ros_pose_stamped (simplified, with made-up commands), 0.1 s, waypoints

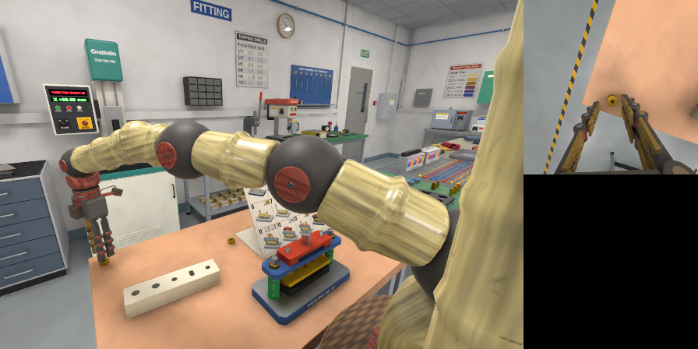R 746 464 55, 0 -1 -100, -85 -52 0, 44. Base. Camera -44 337 496, 83 -47 -29, -49 -87 1
pose: {position: {x: 0.7462, y: 0.4640, z: 0.0552}, orientation: {x: 0.872, y: -0.489, z: 0.002, w: 0.003}}
gripper: {position: 0.0439}
base: {forward: 0.0000, left: 0.0000, turn_left: 0.000}

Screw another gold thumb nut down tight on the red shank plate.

pose: {position: {x: 0.7462, y: 0.4641, z: 0.0553}, orientation: {x: 0.869, y: -0.494, z: -0.001, w: 0.003}}
base: {forward: 0.0006, left: 0.0003, turn_left: 0.000}
